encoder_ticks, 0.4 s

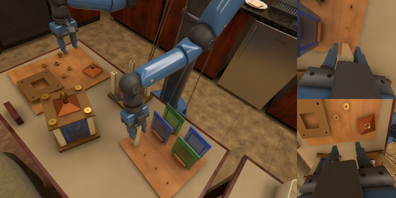R joints 11 12 94 0 -106 80, 499 -294 222, 0 0 -100, -100 1 0, 45. L joints -12 20 63 -18 -83 94, 550 190 120, 5 31 -95, 99 -17 0, 44. Torso joints 836. Base. Camera 847 386 765, -55 -33 -77, -64 75 13
2167,2185,3118,2047,838,2961,45,1916,2274,2760,1841,1101,3118,44,836,0,0,2048

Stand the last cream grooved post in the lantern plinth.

2167,2185,3118,2047,838,2961,45,1916,2273,2758,1841,1102,3119,4,836,0,0,2048
